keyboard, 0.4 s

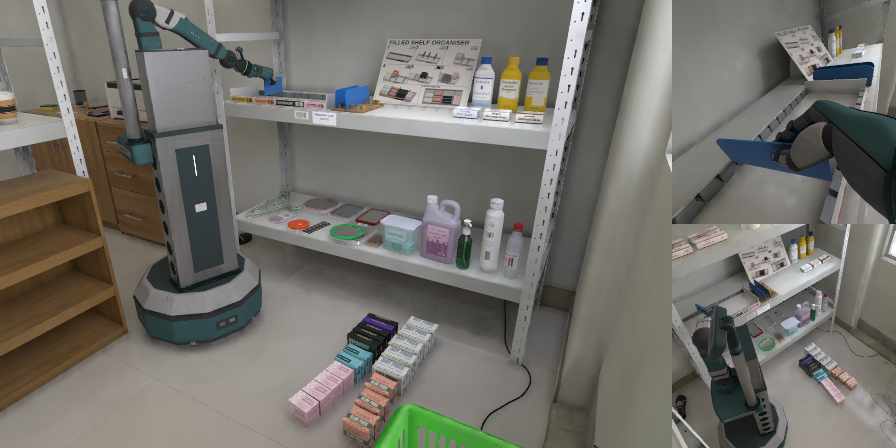R -303 220 2148, 19 56 80, 97 2 -25, 0, tips 15 38 124, 23 51 126, 6 51 126. Base. Camera 1253, 0 40 92, 100 1 0

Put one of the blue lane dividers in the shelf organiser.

> a20 f3 w9 i1 q1 j2
